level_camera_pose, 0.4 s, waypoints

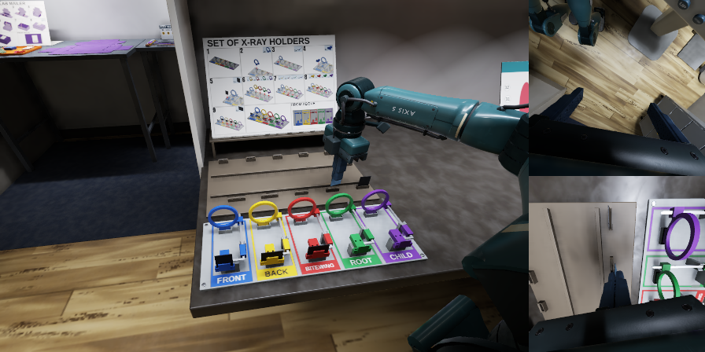R 188 392 526, 0 100 1, 36 1 -93, 0. L -455 224 -47, 0 100 0, -87 0 -49, 110. Base. Head -29 37. Camera 466, 0 60 80, 100 0 0
R547598381500600501536501407000 L386556238500600500413500451110 B500500500 E500500

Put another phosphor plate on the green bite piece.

R547587372500600500588500453000 E501500
